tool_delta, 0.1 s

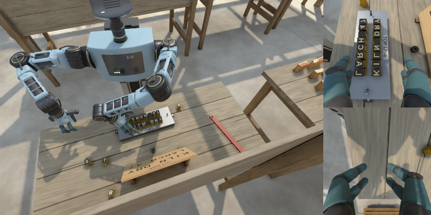R -522 811 410, 0 100 0, 32 1 -95, 42, tips 19 -29 131, 19 29 131, -19 29 131, -19 -29 131. L -184 826 431, 52 84 17, 31 0 -95, 112, tips 19 66 131, 19 -66 131, -19 -66 131, -19 66 131. Base. Camera 1791, -1 84 55, 100 1 0

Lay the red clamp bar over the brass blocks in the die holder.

Rt500500500i500501500m500500500r500500500 L507503504499499502490t500491500i500509500m500509500r500491500 B500500500
